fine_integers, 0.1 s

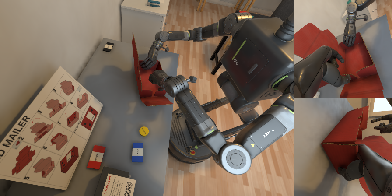R 463 -316 797, 71 4 -71, -2 100 3, 8, tips 16 36 123, 21 60 124, 4 59 124, -13 58 121, -27 59 109. L 441 -68 908, 4 -22 -97, -18 96 -22, 26, tips 15 -18 124, 15 -75 125, 7 -44 74, -10 -40 66, -21 -39 60. Base. Camera 651 392 1503, -19 -53 -83, -98 19 10
46283,-31603,79654,-76,23540,496,778,1559,3649,12296,2094,5965,12398,379,5889,12413,-1272,5785,12074,-2740,5899,10910,44142,-6814,90775,-2940,30895,-3520,2617,1512,-1818,12420,1545,-7517,12527,651,-4352,7404,-954,-4038,6575,-2145,-3919,5986,0,0,0

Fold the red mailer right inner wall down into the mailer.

46273,-31594,79636,-60,23542,531,0,1741,5812,11406,2071,4906,11987,421,5179,12109,-1229,5418,11932,-2703,5948,10910,44119,-6822,90759,-2937,30889,-3532,2614,1522,-1817,12422,1548,-7525,12526,652,-4354,7416,-955,-4032,6521,-2128,-3918,5990,6,1,2
